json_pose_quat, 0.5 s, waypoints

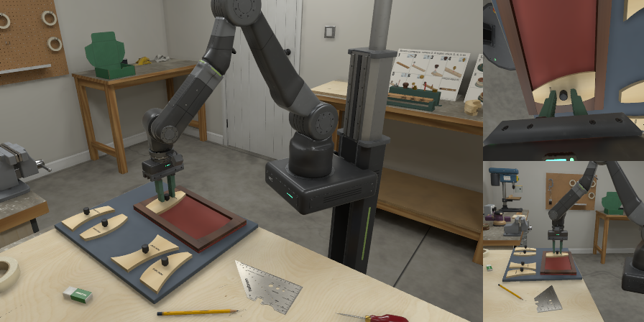R 546 -33 60, 0 0 -100, 93 36 0, 27. Camera 721 930 594, -37 -84 -41, -91 41 -2
{"arm": {"position": [0.546, -0.033, 0.060], "rotation": [0.002, 0.563, 0.826, -0.001], "gripper": 0.027}}

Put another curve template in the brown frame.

{"arm": {"position": [0.552, -0.012, 0.092], "rotation": [0.002, 0.560, 0.829, -0.001]}}
